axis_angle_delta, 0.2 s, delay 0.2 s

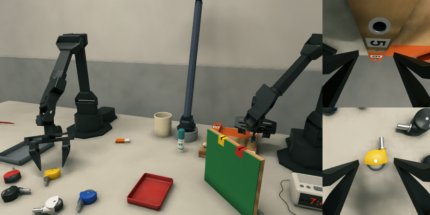R 421 -358 37, 39 28 -88, 56 -83 -1, 66. L -43 280 43, -73 5 -68, -9 -100 2, 66. Camera 945 216 469, -89 -32 -32, -33 94 -1

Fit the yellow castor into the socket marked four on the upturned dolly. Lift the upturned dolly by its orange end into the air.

right position: 0.4 0.3 -1.8; rotation: -0.23 0.22 -0.95 0.4
left position: -0.1 0.0 -1.5; rotation: 0.50 -0.03 0.86 0.2
